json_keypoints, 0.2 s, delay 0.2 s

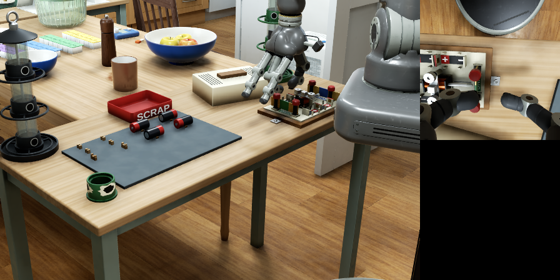R 355 -201 857, 0 0 -100, 40 92 0, 29, tips 0 -27 158, 30 124 157, 0 25 160, -30 124 157. Base. Camera -20 1280 1403, 34 -84 -42, -93 -37 1
{"arm": {"points": [354.8, -200.6, 976.6, 345.1, -223.3, 856.6, 364.8, -178.1, 856.6], "thumb": [0.0, -27.4, 157.9], "index": [30.3, 124.3, 157.1], "middle": [0.0, 25.2, 160.2], "ring": [-30.3, 124.5, 157.0]}, "base": [0.0, 0.0, 0.000]}

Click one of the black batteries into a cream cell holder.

{"arm": {"points": [354.6, -200.8, 976.3, 322.3, -275.5, 856.3, 387.3, -126.1, 856.4], "thumb": [0.0, -89.1, 177.5], "index": [30.3, 124.2, 157.2], "middle": [0.0, 85.5, 179.1], "ring": [-30.3, 123.9, 157.7]}}
